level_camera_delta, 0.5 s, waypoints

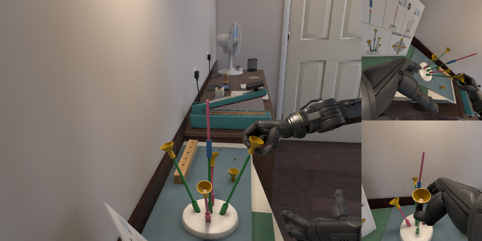R 156 340 663, -64 67 -38, -72 -33 62, 4, tips 15 26 90, 16 47 92, 5 38 54, -9 35 49, -18 34 44. L 219 342 442, 8 15 99, 89 -45 0, 81, tips 13 10 103, 18 -89 104, 3 -90 105, -11 -90 102, -24 -88 86. Base. Camera 533, -2 36 93, 100 5 0

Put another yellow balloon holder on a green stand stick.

R497510503500500499497t500504498i501495498m500500500r501500500l501499500 L500500501 B500501500
